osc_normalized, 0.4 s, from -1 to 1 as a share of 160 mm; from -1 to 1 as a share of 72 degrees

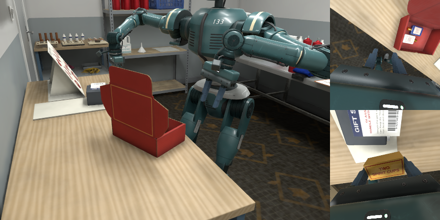R 285 -443 118, 0 0 -100, -37 -93 0, 86. L 415 231 201, 19 -18 -97, -1 -98 18, 40. Base. Camera 1114 659 517, -68 -61 -40, -67 74 1

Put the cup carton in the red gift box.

[0.001, -0.003, 0.029, 0.000, 0.000, 0.000, -0.38, 0.000, 0.000, 0.000, 0.000, 0.000, 0.000, 0.27, 0.000, 0.000, 0.000]
